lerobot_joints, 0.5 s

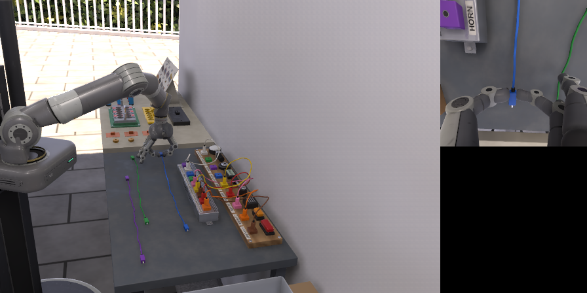R joints -31 65 53 83 143 -71 89, 349 568 46, 0 1 -100, -89 -46 -1, 9, tips 0 -19 157, 30 96 176, 0 14 159, -30 103 173. Torso joints 772. Base. Camera 910 -1108 863, -15 91 -39, 98 19 6
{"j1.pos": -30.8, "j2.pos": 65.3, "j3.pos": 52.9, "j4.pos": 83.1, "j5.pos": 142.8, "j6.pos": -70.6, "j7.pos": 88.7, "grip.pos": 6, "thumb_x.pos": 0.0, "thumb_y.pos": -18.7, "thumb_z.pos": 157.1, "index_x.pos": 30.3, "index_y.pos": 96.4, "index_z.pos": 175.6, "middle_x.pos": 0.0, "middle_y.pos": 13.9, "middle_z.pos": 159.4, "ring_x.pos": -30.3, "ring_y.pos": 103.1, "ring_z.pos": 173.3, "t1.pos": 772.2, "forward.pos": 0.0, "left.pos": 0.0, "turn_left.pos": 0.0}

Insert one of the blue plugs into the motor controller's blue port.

{"j1.pos": -31.2, "j2.pos": 61.1, "j3.pos": 53.1, "j4.pos": 82.7, "j5.pos": 147.9, "j6.pos": -77.6, "j7.pos": 89.1, "grip.pos": 0, "thumb_x.pos": 0.0, "thumb_y.pos": -14.9, "thumb_z.pos": 155.4, "index_x.pos": 30.3, "index_y.pos": 94.4, "index_z.pos": 176.2, "middle_x.pos": 0.0, "middle_y.pos": 7.4, "middle_z.pos": 155.7, "ring_x.pos": -30.3, "ring_y.pos": 107.2, "ring_z.pos": 170.1, "t1.pos": 772.3, "forward.pos": 0.0, "left.pos": 0.0, "turn_left.pos": 0.0}
